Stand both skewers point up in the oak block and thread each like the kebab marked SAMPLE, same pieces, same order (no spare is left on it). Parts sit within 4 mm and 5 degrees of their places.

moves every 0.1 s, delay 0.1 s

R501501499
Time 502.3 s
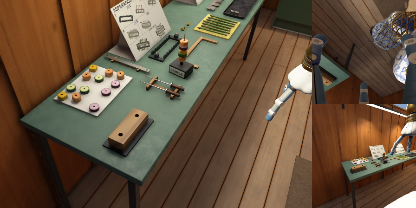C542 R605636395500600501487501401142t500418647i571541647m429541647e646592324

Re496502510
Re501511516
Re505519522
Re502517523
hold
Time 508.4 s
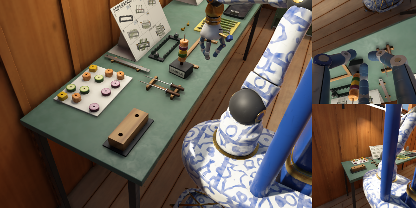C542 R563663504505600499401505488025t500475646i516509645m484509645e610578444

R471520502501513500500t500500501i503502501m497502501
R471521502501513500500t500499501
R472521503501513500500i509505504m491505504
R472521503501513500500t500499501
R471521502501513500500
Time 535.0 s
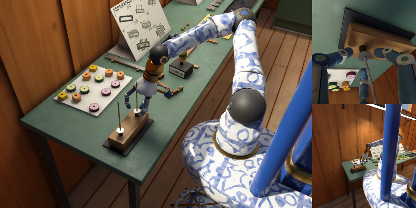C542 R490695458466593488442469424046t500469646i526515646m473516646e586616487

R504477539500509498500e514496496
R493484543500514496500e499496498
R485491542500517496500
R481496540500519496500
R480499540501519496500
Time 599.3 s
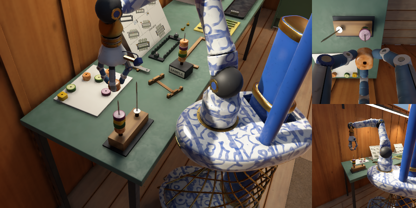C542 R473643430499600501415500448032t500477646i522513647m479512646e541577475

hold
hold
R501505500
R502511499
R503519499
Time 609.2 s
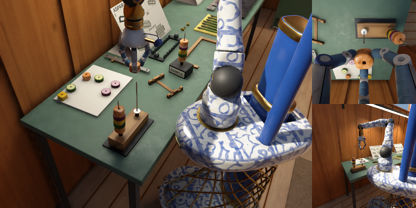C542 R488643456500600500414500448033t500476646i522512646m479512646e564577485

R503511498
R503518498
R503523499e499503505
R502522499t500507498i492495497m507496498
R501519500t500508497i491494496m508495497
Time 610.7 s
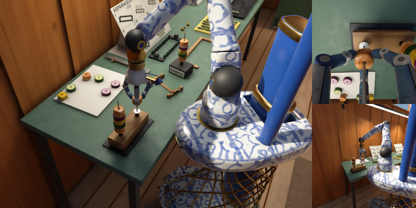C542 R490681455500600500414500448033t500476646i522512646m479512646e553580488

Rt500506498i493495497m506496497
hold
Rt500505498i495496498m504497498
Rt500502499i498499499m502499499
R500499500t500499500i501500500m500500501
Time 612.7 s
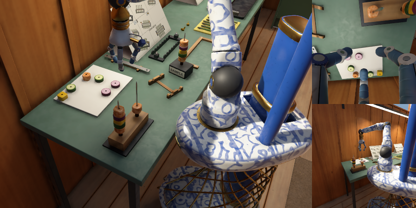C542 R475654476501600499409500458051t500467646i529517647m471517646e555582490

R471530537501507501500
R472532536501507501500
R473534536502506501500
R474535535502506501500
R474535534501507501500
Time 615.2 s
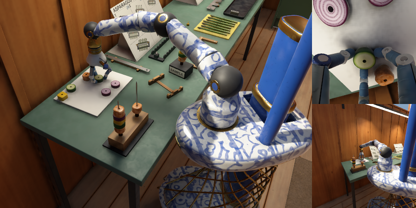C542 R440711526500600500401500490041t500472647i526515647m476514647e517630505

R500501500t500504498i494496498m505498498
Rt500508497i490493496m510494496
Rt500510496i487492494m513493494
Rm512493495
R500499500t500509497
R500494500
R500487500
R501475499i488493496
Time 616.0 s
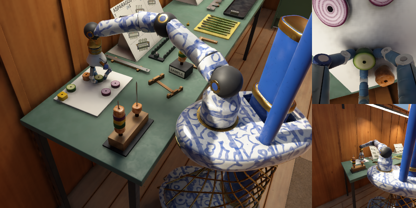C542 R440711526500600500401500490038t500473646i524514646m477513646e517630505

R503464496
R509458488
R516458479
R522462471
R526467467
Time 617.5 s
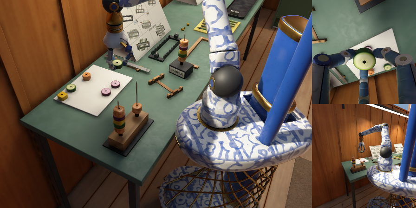C542 R470660483499600502401499489038t500473646i524514646m477513646e550583490

R528474462
R528476462e525486481
R527480464498501499500e522491487
R524485469e519495491
R518491477499500499500e512497495
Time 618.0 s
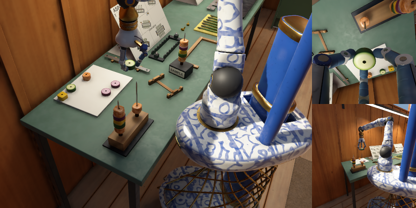C542 R484647463499600502401499489038t500473646i524514646m477513646e563573479

R511496485
R505498493
hold
R500499499
hold
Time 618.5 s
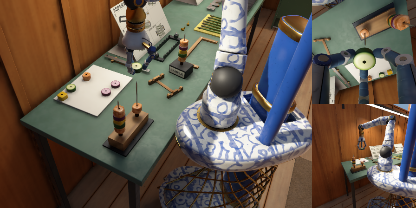C542 R489645456500600501401500489038t500473646i524514646m477513646e567572477

hold
hold
R500505499
R501511498
R501518497
R501523498
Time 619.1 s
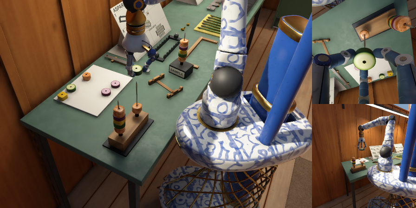C542 R490648455500600501401500489038t500473646i524514646m477513646e567572477

R500522499
R500519500e495501502
R500519500
R500522500
R501530499
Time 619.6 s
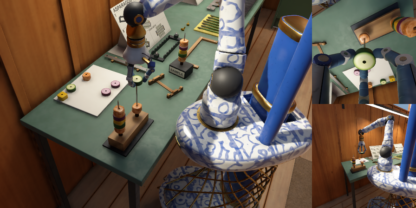C542 R490660455500600501401500489038t500473646i524514646m477513646e564572476

R501537499i489492495m512495495
R500540500
R500537500e482505505
R500527500e486506506
R501516500i488493495m510494496e491503503
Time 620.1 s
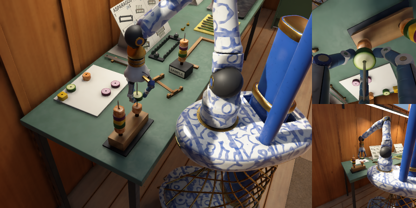C542 R490679455501600501401501489038t500473646i525513646m478513646e556573476

R500507500e496501500
hold
R500500500
hold
Rt500507498i491495497m508495497
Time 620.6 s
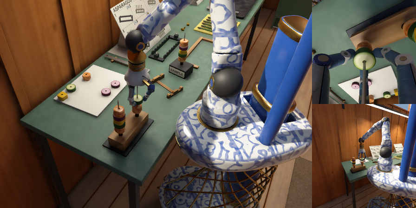C542 R490682455500600501401500490038t500473646i525513646m478513646e553574477

Rt500502499i497498499m503498499
R500499500t500499500i501500500m499500500
R500498500t500499500i501501500m499501500
R500497500t500499500i501501500m499501500
R500493500t500498500i502501500m498501500
R500487500t500496500i503502500m497502500
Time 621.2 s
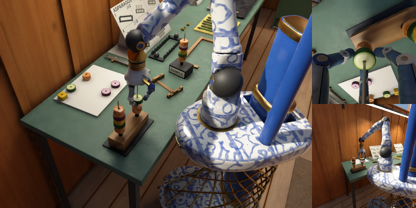C542 R490681455500600501401500489043t500471646i527515647m476514646e554574477

R500474500i503501500
R499463500i502501500m497502500
R499454501t500498500e520497500
R496449502i500501500m498501500e517500503
R485453506500501500500
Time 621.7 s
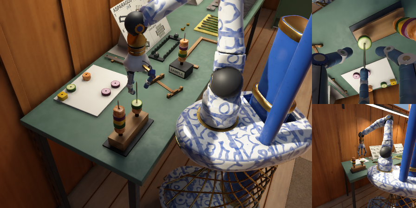C542 R489663455499600501401499489050t500467646i530516647m472516646e562572475

R473463510500502501500
R461479515500502501500
R453492519501502502500e463507505
R449499520501502503500
R448501520501503504500
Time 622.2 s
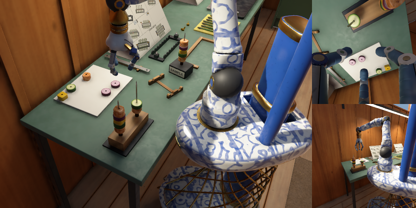C542 R472650462498600501400498492052t500466646i529517647m471517646e555573475

R449506519501503504500
R449512519501503504500
R452520518501503504500
R455526517501503504500
R458531516501502504500
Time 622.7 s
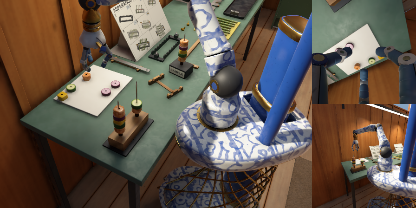C542 R446655473493600501400493498052t500466646i529517647m471517646e533585484

R459535516502502504500
R461538515502503504500
R463539513501503504500
R464540513501503504500
R465541513501503504500
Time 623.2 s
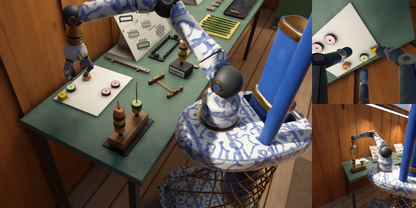C542 R426674482489599503401488503052t500466646i529517647m471517646e515601487

R465541513501502504500
R465540513501502504500
R467538512502502504500
R471533510502502504500
R479524507501502503500
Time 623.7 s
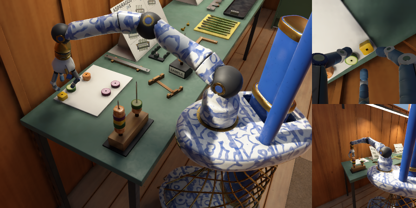C542 R409694489484599504402484507052t500466646i529517647m471517646e501621484

R487515504
R494507502
R498503501
hold
R500500500500500501500
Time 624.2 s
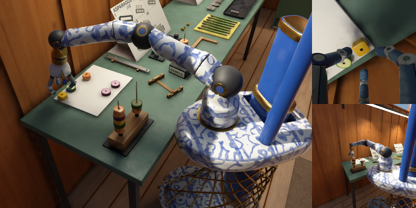C542 R404700491482598505402482508052t500466646i529517647m471517646e496629481

hold
hold
R500504500
R500510500501500500500
R501518500
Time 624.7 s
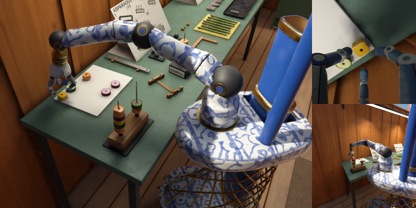C542 R404701491482598505402481508052t500466646i529517647m471517646e496629481

R501522500t500502500i497499500m502499500
R501520501500499500500t500508500i492496500m506496500
R500514500t500512500i489494500m510494500
R500507500t500511500i490494500m510494500
Rt500501499i497498498m502499499
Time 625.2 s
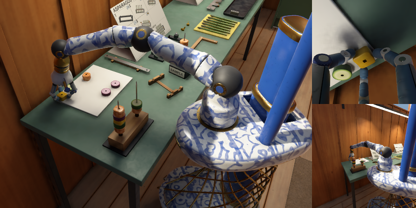C542 R404710491482598506402481507037t500474647i522513647m476514647e495633482

Rt500503497i494496496m506496496
Rt500507496i489493494m511493494
Rt500506498i491495496m509494496
Rt500504499i494497498m506496498
hold
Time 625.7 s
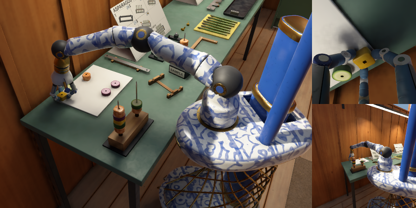C542 R404710491482598506402481507035t500474646i521512646m477513646e495634482

Rm506496498
R500499500
R500494500
R500486500
R502473499
R506462498
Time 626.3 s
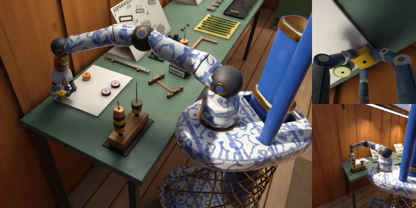C542 R404706491482598506402481507035t500474646i521512646m477513646e496632482

R518457494e517461508
R529458489e526452512
R538463486499499499500t500506498i492496497m508495497e533451513
R543468485t500507497i491495496m509494496e536454511
R545470484499499499500t500508497m510493496e538457508
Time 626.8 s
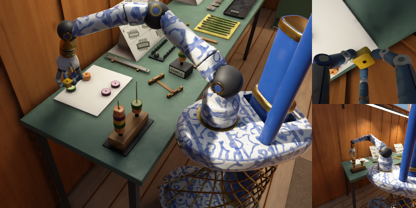C542 R417686486481598506402480506035t500474646i521512646m477513646e507612486

R545470483m510494496
R545469483499499499500
R545469483499498499500
R545470484
R544470484499499498500
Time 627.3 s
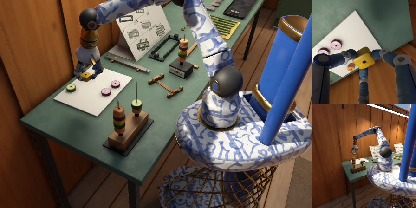C542 R440670476480598506402480504034t500474646i521512646m477512645e528590487

R544469483499499498500
R545469483499498499500
R545470483
R545472483
R546475482499499498500e546486481
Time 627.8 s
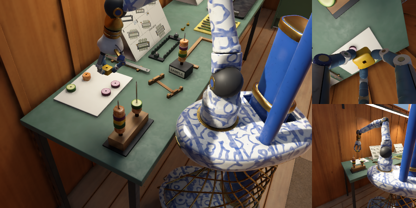C542 R463654467480598505402480502034t500474646i521512646m477512645e551574477

R547477482499498498500e545495496
R545481483e541503510
R540485485499499499500e534507515
R529490489e523508513
R518494492
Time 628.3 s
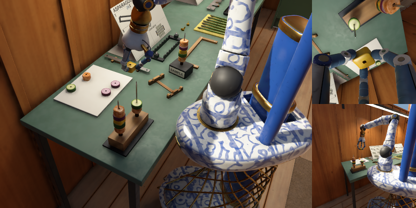C542 R486644457480598505402480500034t500474646i521512646m477512645e574572475

R508498496
R503499499t500506498i494496498m508495497
Rt500504499i496497499m506496498
R500499500500499499500
Ri495497498
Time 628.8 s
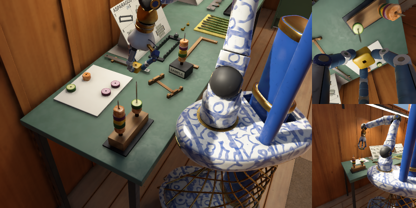C542 R489643456481598504402481499035t500474646i521512646m477512646e578573477

Rt500505498
R500501500
R500505499
R500511498
R501518498
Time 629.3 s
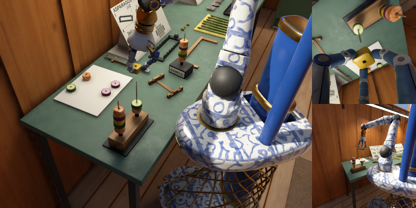C542 R489645456482598504402482499035t500474646i521512646m477513646e578573477

R501524498
R501523499
R500519500t500507498i493496497m508494497
R500519501t500508497i492495496m509494496e496500500
R500523500i491495496m510493496e494499499
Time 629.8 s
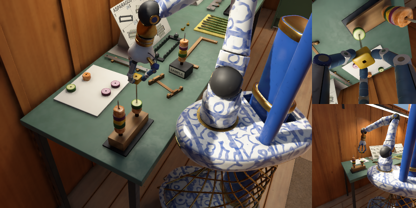C542 R489656455482598504402482499035t500474646i521512646m477512646e576572475

R500532499
R501539499
R501541500i492495497
R501538500e478494483
R500528500
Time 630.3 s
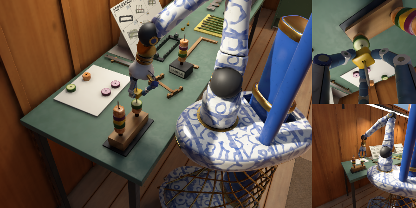C542 R489675455482598504402482499034t500474646i521512646m477512645e568569469

R500517500500500501500
R500508501
hold
Rt500505499i496498499m506496498
hold
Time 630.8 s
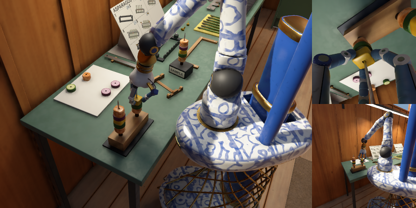C542 R489682455481598504402481499034t500474646i521511646m477512645e562568465

Rt500504499i497498499m504497499
R500499500t500502499i499499499m502499499
Rt500500499i500500499m500500499
R500498500t500499500i501500500m499500500
R500497500t500498500i501501500m499500500
